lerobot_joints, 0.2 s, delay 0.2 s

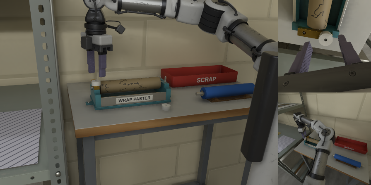R joints -17 112 -91 74 -68 94 141, 567 495 123, -1 1 -100, -75 -66 0, 50. Torso joints 553. Camera -227 385 350, 94 -4 -35, -3 -100 3
{"j1.pos": -17.3, "j2.pos": 111.7, "j3.pos": -91.5, "j4.pos": 74.2, "j5.pos": -68.2, "j6.pos": 93.8, "j7.pos": 140.7, "grip.pos": 46, "t1.pos": 552.6}

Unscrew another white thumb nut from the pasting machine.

{"j1.pos": -17.1, "j2.pos": 110.0, "j3.pos": -92.6, "j4.pos": 76.5, "j5.pos": -69.5, "j6.pos": 91.5, "j7.pos": 144.6, "grip.pos": 46, "t1.pos": 552.6}
